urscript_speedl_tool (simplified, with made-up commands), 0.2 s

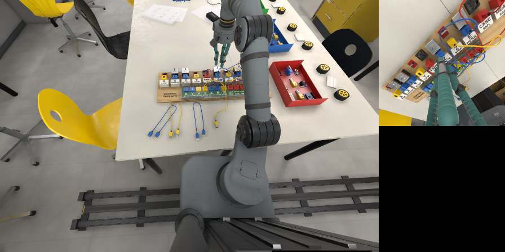R 165 565 673, 4 100 0, 100 -4 5, 24. Base. Head 0 63. Camera 699, 0 89 45, 100 0 0

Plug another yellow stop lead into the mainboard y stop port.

speedl(in_tool([0.011, 0.017, 0.092, 0.17, 0.03, -0.01]), a=5)
rq_move(209)
set_base([0.000, 0.000, 0.00])
set_head([0.00, 0.00])
